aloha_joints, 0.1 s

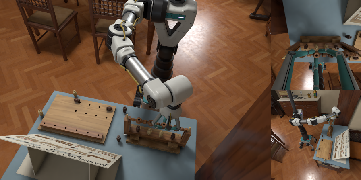R joints 107 8 -97 48 -76 97 -19, 664 27 952, -9 0 -100, -52 -86 5, 18, tips 0 -11 198, 12 8 199, -18 12 199. Torso joints 262. Base. Camera 1143 -52 1758, -63 -8 -77, -18 98 5
[1.872, 0.138, -1.692, 0.837, -1.319, 1.694, -0.330, 0.11, 0.000, -0.011, 0.198, 0.012, 0.008, 0.199, -0.018, 0.012, 0.199, 0.262, 0.000, 0.000, 0.000]

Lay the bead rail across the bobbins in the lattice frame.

[1.854, 0.146, -1.697, 0.851, -1.327, 1.674, -0.325, 0.02, -0.001, 0.002, 0.194, -0.012, 0.001, 0.190, 0.010, -0.003, 0.187, 0.262, 0.000, 0.000, 0.000]
